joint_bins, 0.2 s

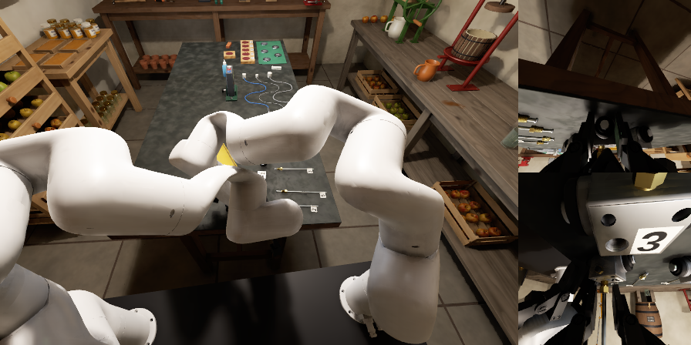R joints 52 24 3 98 -15 99 -17, 344 -42 66, -17 -66 -73, 97 -26 0, 20. L joints 50 5 19 132 -43 50 -65, 306 -53 30, 48 14 -86, -27 96 0, 26. Camera -26 -10 661, 63 -8 -77, -13 -99 0

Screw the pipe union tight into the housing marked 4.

125 131 125 123 136 132 138 1 128 128 128 128 128 128 128 0
